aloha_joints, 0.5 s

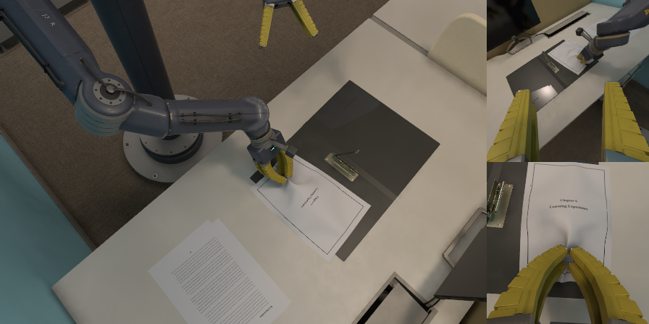R joints 73 2 -113 69 -156 63 71, 717 70 772, 57 7 -82, 13 -99 0, 2. L joints 11 63 -30 144 44 -67 -124, 482 265 987, 75 -33 -57, -46 -88 -9, 110. Camera 927 -243 1718, -31 25 -92, 62 78 0
[0.197, 1.101, -0.521, 2.506, 0.766, -1.178, -2.170, 1.00, 1.273, 0.037, -1.979, 1.204, -2.729, 1.093, 1.238, 0.02]

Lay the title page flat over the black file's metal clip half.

[0.197, 1.101, -0.521, 2.506, 0.766, -1.178, -2.170, 1.00, 1.276, 0.039, -1.978, 1.211, -2.729, 1.098, 1.237, 0.36]
